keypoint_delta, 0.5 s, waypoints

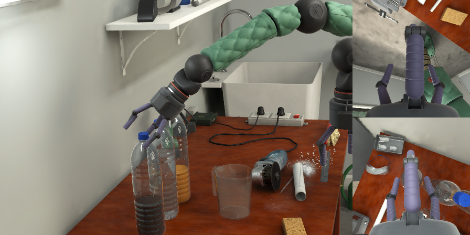R -132 497 1511, -70 71 -6, -43 -36 83, 73. L 357 500 1241, 0 100 0, -61 0 79, 102. Camera 795, -2 29 96, 100 6 0

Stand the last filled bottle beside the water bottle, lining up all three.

R515485501501499499501499499 L501500500499499500499500500
